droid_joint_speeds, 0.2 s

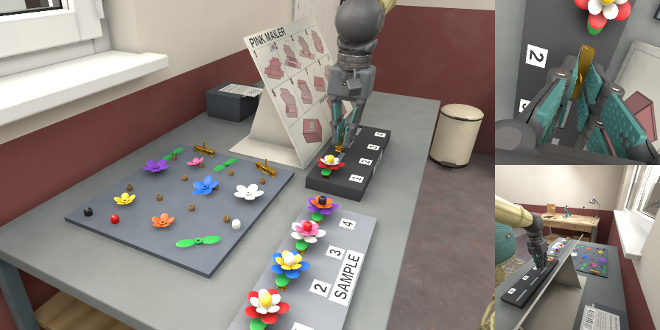R joints 147 49 31 137 -71 -60 -7, 506 -236 74, 0 1 -100, 95 -32 0, 12. Torso joints 525. Base. Camera 594 530 404, 13 -87 -48, -99 -16 1

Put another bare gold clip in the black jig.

[-0.05, 0.03, -0.08, 0.01, -0.11, 0.05, -0.04, 0.92, 0.000, 0.000, 0.000, 0.00]
